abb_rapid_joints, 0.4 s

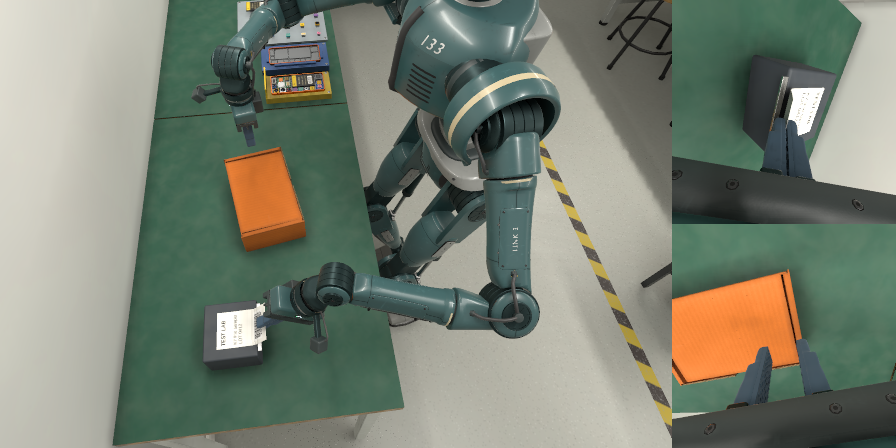R joints 66 27 -67 96 -110 102 -120, 468 -100 163, 0 2 -100, 5 -100 -2, 28. L joints 8 52 -16 109 -141 55 -70, 519 340 102, 69 -10 -72, 71 -10 69, 0. Torso joints 443. Base. Camera 454 647 952, -14 -50 -86, -97 26 0
T_ROB_R: MoveAbsJ [66.5,27.3,-67.2,96.0,-109.5,101.9,-120.5], vmax, fine, tool0;
T_ROB_R: g_MoveTo 28.1;
T_ROB_L: MoveAbsJ [8.3,52.2,-16.2,108.7,-141.3,55.0,-69.5], vmax, fine, tool0;
T_ROB_L: g_MoveTo 0.0;
Set_torso [443.0];
Set_base [0.0,0.0,0.0];

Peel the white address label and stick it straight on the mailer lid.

T_ROB_L: MoveAbsJ [13.6,57.0,-14.4,114.7,-130.1,60.6,-73.7], vmax, fine, tool0;
T_ROB_L: g_MoveTo 0.1;
Set_base [-0.2,0.0,0.0];
